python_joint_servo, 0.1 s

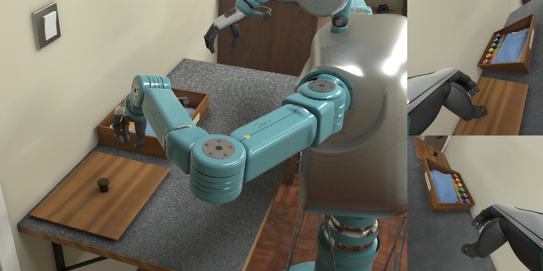R joints 105 82 -87 115 90 -53 -1, 515 -332 161, 10 0 -99, 82 57 8, 50, tips 15 14 124, 22 79 125, 4 79 126. L joints 100 72 -83 118 77 -56 19, 530 272 148, 7 0 -100, -86 51 -6, 37, tips 15 -21 124, 21 -73 125, 4 -73 125. Torso joints 202. Base. Camera -25 1221 845, 31 -79 -53, -93 -37 1
right.servo_j([1.837, 1.427, -1.517, 2.016, 1.575, -0.921, -0.021])
right.gripper.move(0.050)
right.move_thumb(0.015, 0.014, 0.124)
right.move_index(0.022, 0.079, 0.125)
right.move_middle(0.004, 0.079, 0.126)
left.servo_j([1.749, 1.255, -1.451, 2.061, 1.345, -0.978, 0.331])
left.gripper.move(0.037)
left.move_thumb(0.015, -0.021, 0.124)
left.move_index(0.021, -0.073, 0.125)
left.move_middle(0.004, -0.073, 0.125)
torso.move(0.202)
base.move(0.000, 0.000, 0.000)

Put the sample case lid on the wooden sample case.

left.servo_j([1.731, 1.213, -1.456, 1.957, 1.373, -0.973, 0.278])
left.gripper.move(0.046)
left.move_thumb(0.015, -0.017, 0.124)
left.move_index(0.021, -0.078, 0.125)
left.move_middle(0.004, -0.078, 0.125)
